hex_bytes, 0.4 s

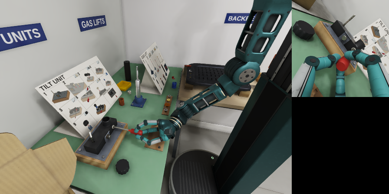R -39 461 384, -98 14 -11, -15 -31 94, 14, tips 0 -8 150, 16 9 151, -16 9 151. Base. Camera 529, -1 57 82, 100 1 0

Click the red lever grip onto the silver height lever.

80284489F7F881A807D8280080080080080080080D8007F3800800800
